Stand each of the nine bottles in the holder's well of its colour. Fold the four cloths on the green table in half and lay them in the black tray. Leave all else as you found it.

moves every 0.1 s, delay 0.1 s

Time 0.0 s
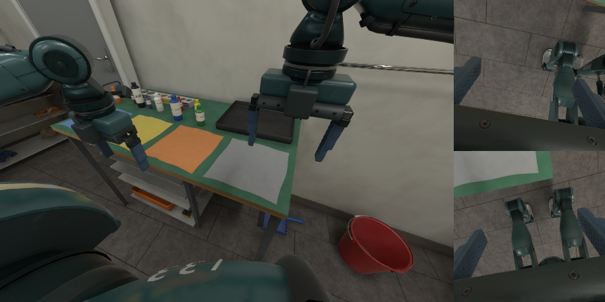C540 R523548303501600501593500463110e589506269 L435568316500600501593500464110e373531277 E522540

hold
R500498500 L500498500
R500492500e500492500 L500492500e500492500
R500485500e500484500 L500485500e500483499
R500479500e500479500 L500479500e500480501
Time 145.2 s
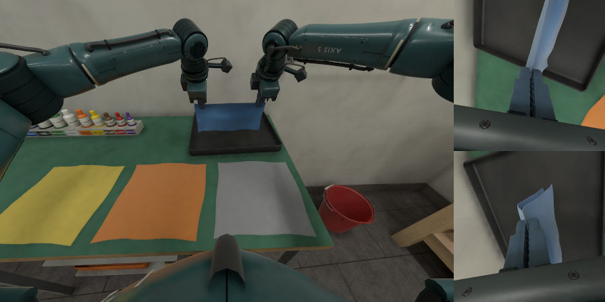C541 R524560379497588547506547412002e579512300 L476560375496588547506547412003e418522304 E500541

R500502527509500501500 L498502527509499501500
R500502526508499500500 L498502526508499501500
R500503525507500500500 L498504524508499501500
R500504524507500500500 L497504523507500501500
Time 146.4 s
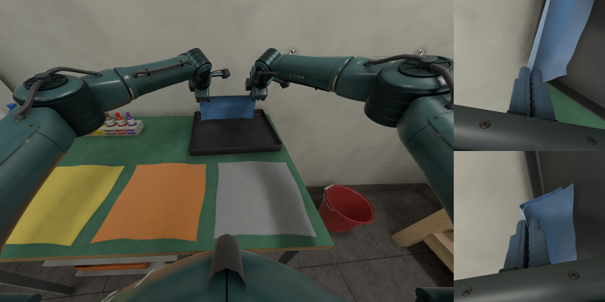C541 R522565411494569572506572431003e566525308 L475564407495569572505572431003e430531308 E500541

R501503518505500500500 L497504518506499501500
R501503515504500500500 L497504514504500501500
R501503511504501500500 L497503511503500500500
R501502508 L497501508503499500500
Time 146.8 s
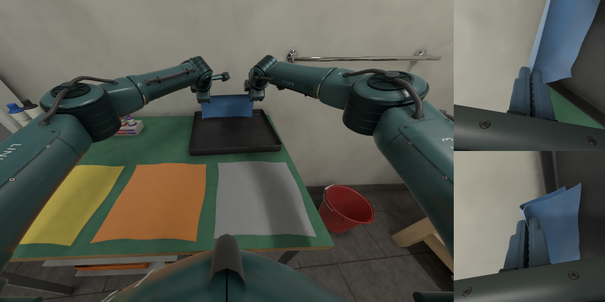C541 R521566418493564577506577436003e560530309 L474567414494564577504577437003e435534309 E500541

R502500505 L497501505
R502500503 L498501502
hold
hold
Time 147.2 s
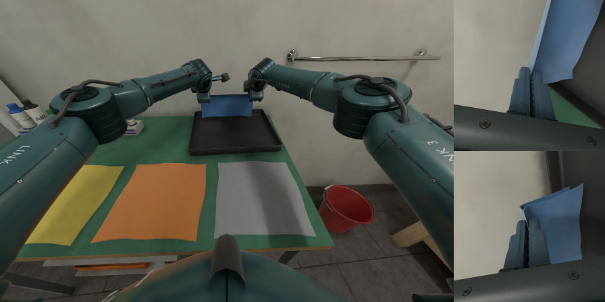C541 R521567421493562578505578438003e557532310 L474567417494562579505579439003e437535309 E500541

L498500500
hold
hold
hold
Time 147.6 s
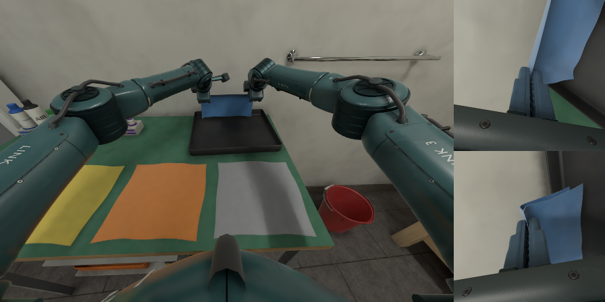C541 R521567421494562578505578438003e557532310 L474567417494561579505579439003e438535309 E500541

hold
hold
R502501499 L498501499
R502502497 L498503498
R503504495 L498505495499499500500e494497499
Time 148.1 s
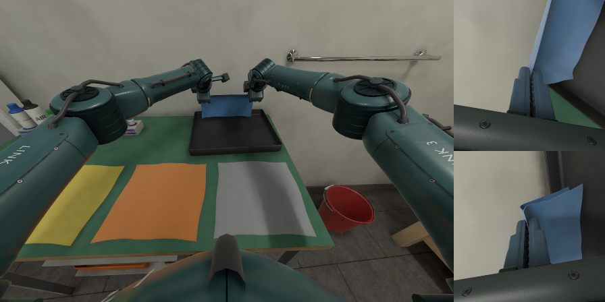C541 R521567420494562578505578438003e557532310 L474567417494561579505579439003e437535309 E500541

R503507493499501500500 L497507493498499500500e492497499
R504509492498501500500 L497509492497499500500e492500499
R503510491497501500500 L497511490497499500500e491501500
R504511490497501500500 L498513489497499500500e490501499
